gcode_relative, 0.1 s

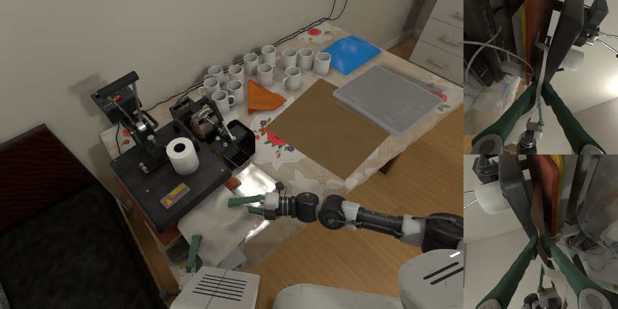R 490 365 923, -2 99 -13, -9 -13 -99, 1. L 352 454 925, 98 17 -10, 8 13 99, 2. Camera 95 205 1779, 57 19 -80, 17 -98 -11

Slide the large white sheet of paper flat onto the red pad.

T1 G91 G1 X-0.1 Y0.0 Z0.0 A0.0 B0.0 C0.0 S0.2
T2 G91 G1 X-0.1 Y0.0 Z0.0 A0.0 B0.0 C0.0 S5.8
